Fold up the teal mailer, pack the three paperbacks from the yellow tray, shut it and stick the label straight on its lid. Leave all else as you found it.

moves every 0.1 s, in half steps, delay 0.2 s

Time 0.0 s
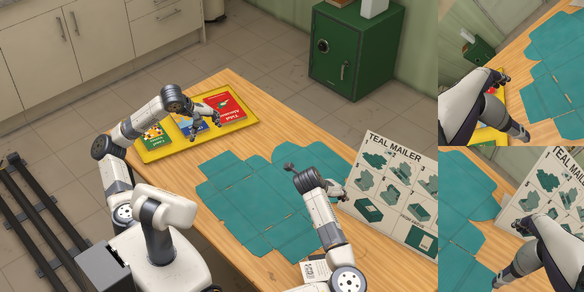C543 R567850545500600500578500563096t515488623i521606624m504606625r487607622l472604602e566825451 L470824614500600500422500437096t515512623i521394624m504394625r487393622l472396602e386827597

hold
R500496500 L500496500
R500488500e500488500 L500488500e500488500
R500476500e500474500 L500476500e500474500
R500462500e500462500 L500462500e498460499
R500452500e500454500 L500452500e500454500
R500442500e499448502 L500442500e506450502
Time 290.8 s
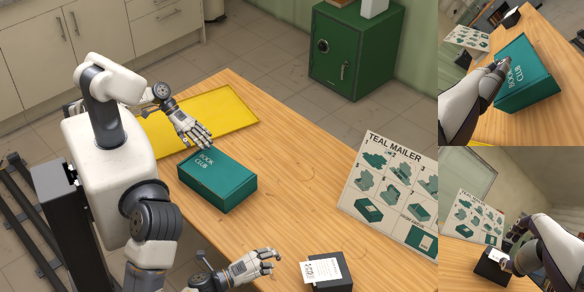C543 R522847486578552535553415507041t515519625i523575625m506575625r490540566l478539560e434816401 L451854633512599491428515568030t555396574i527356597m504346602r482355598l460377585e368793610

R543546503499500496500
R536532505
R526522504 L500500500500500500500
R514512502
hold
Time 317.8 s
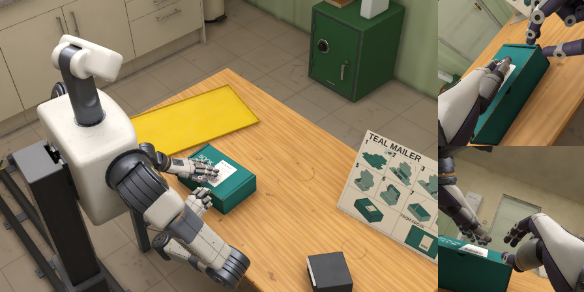C543 R467850560545539580540411521016t515532624i524562625m506563625r490540566l478539560e488816464 L452864582516599505404517477029t555396575i527357597m504347603r483360603l460377586e339822563

L499542502
L497544501
L494546498m500501500r499498497
L496540499m500502503
L497524501m500504505r500504504
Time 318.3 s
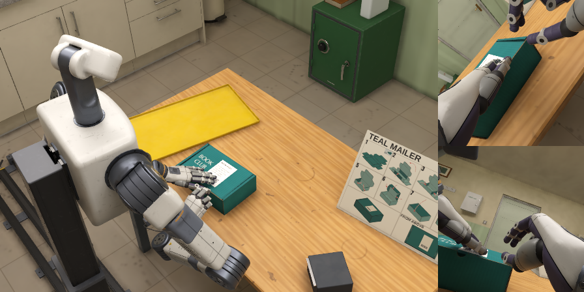C543 R467850560545539580540411521016t515532624i524562625m506563625r490540566l478539560e488816464 L451871582520598506405521477032t555396575i527355595m504343597r483354596l460377586e338821561

L499502502i501503504m500507509r500504504
L501486503m500506508r500505505
L500488500i501504505m500507508r499505504
Li500502503m500506507r499501499
Li500500501r499500497
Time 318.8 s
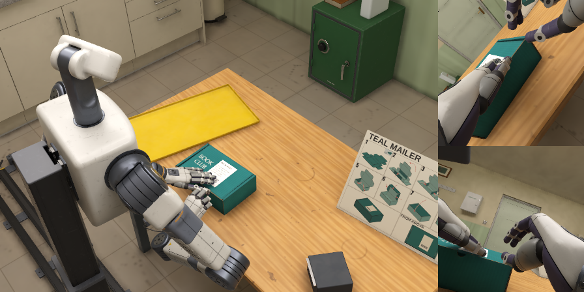C543 R467850560545539580540411521016t515532624i524562625m506563625r490540566l478539560e488817464 L451870582519598506405520477031t555396575i527356596m504345600r483356599l460377586e338821562

L498506499498500506500m500506506r499499496
Li500500499r499499496
Rt500497500i500503500m500502500 Lr500499498
R506494494t500485500i500515500m500514500 L497494501i499503503r501499501
R514486483t500483500i500516500m500516500 L497478501i499499498m501506506r501499501
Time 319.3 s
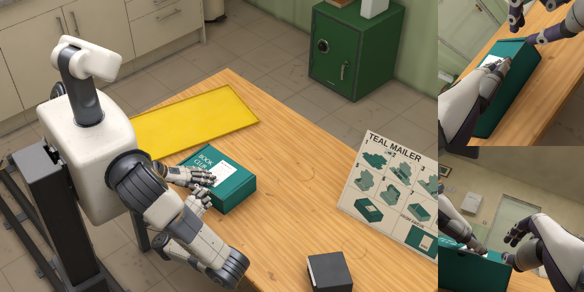C543 R467850560545539580540411521016t515532624i524562625m506563625r490540566l478539560e488816464 L451869582518598506405519477030t555396575i527357598m504346601r482356596l460377586e338821562

R524478470 L493458502i500498496m501506506r500501502
R531472462i500505500 L488440505m501502502
R531470462 L465440512m500497497r500501501
R525474468e526472471 L438450522m499495496
R515484480 L422460528i500501500m499495496
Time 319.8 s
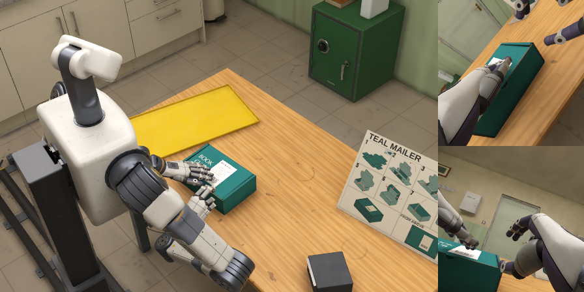C543 R471846555545539580540411521049t515515624i524578625m506579625r490540566l478539560e492813459 L450862582516599505404517477026t555396575i526359600m505352607r482355597l460377586e337821563

L419462531
L421464530
L429466526i501495494m500498498
L443472520
L455480517
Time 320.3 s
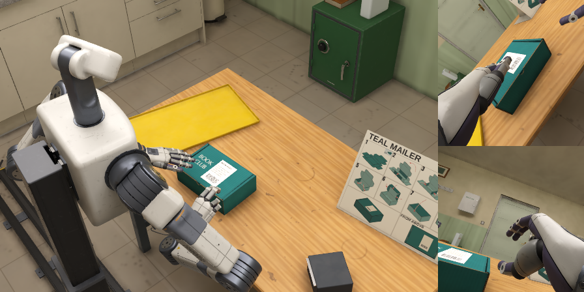C543 R475842550545539580540411521050t515514624i524579625m506579625r490540566l478539560e495809454 L432851589516599505404517477027t555396575i526362604m504346602r482355597l460377586e320808570

L471490512
hold
hold
hold
Li499500500
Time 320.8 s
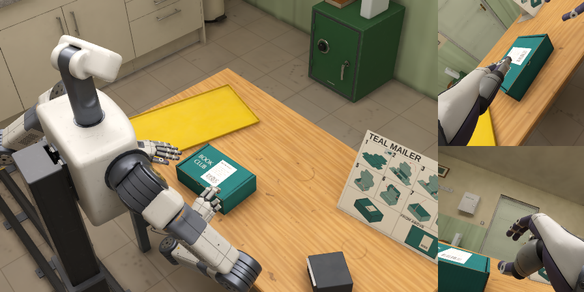C543 R475843550545539580540411521050t515514624i524579625m506579625r490540566l478539560e495809454 L422846592516599505404517477029t555396575i527359600m504346602r482355597l460377586e310796574

hold
R499498497
R497498495 Li500500499
R495498494
hold
hold
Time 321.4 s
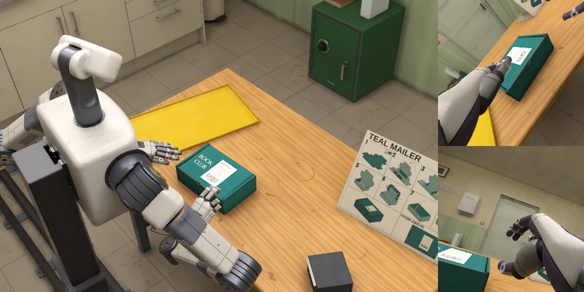C543 R474842550545539580540411521050t515514624i524579625m506579625r490540566l478539560e495809454 L422846592516599505404517477028t555396575i526361602m504346602r482355597l460377586e310797574

Li501494493
hold
hold
hold
hold
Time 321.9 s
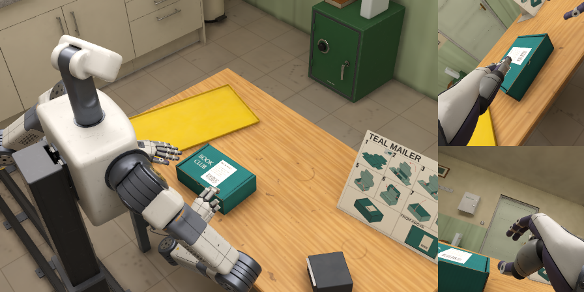C543 R474842549545539580540411521050t515514624i524579625m506579625r490540566l478539560e495809454 L423846592516599505404517477028t555396575i526360601m504346602r482355597l460377586e310797574

hold
hold
hold
hold
hold
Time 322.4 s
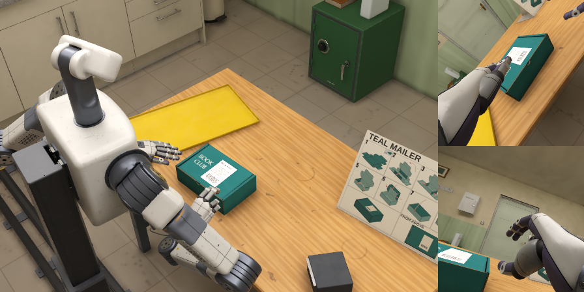C543 R474842549545539580540411521050t515514624i524579625m506579625r490540566l478539560e495809454 L422846592516599505404517477029t555396575i526360601m504346602r482355597l460377586e310797574

hold
hold
hold
hold
hold
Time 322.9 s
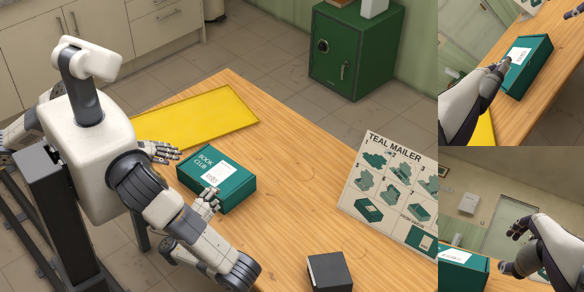C543 R474842549545539580540411521050t515514624i524579625m506579625r490540566l478539560e495809454 L422846592516599505404517477029t555396575i526360601m504346602r482355597l460377586e310797574

done
